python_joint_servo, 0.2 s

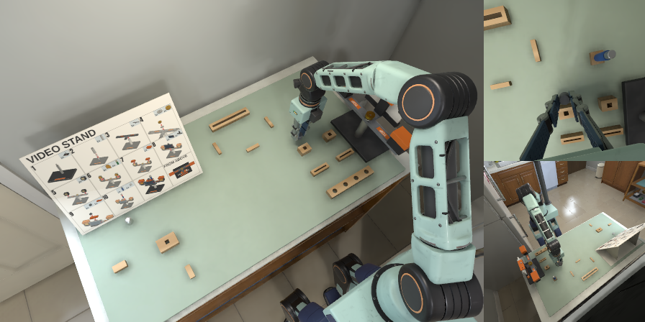R joints 25 47 18 87 -18 48 -4, 580 -128 65, 1 0 -100, 5 -100 0, 25. Torso joints 377. Base. Camera 169 357 987, 40 -25 -88, -52 -85 0
arm.servo_j([0.443, 0.823, 0.317, 1.521, -0.312, 0.838, -0.065])
arm.gripper.move(0.025)
torso.move(0.377)
base.move(0.000, 0.000, 0.000)

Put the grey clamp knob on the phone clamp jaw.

arm.servo_j([0.545, 0.761, 0.389, 1.515, -0.325, 0.928, -0.318])
arm.gripper.move(0.000)
